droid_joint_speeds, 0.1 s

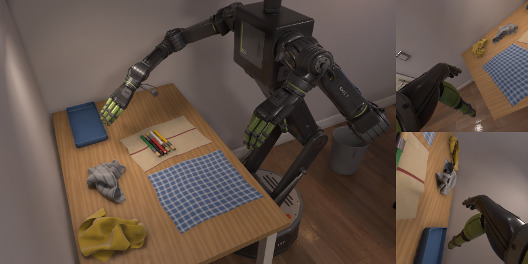R joints 58 41 -70 85 39 -27 -21, 656 -168 919, 69 -18 -70, 38 91 14, 96, tips 15 -12 123, 21 106 124, 4 107 125, -13 107 122, -28 104 102. L joints -8 70 52 120 81 -102 14, 338 457 1135, 0 0 -100, -100 0 0, 96, tips 15 12 123, 21 -106 124, 4 -106 125, -13 -107 122, -28 -104 102. Torso joints 452. Base. Camera 771 1011 1672, -31 -73 -60, -91 42 -4

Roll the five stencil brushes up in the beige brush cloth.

[0.06, -0.15, 0.17, -0.18, 0.76, -0.67, 0.05, 0.01, 0.000, 0.000, 0.000, 0.000, 0.000, 0.000, 0.000, 0.000, 0.000, 0.000, 0.000, 0.000, 0.000, 0.000, 0.000, 0.02, 0.03, 0.01, -0.01, 0.03, -0.01, 0.02, 0.00, 0.000, 0.000, 0.000, 0.000, 0.000, 0.000, 0.000, 0.000, 0.000, 0.000, 0.000, 0.000, 0.000, 0.000, 0.000, -0.012, 0.000, 0.000, 0.00]
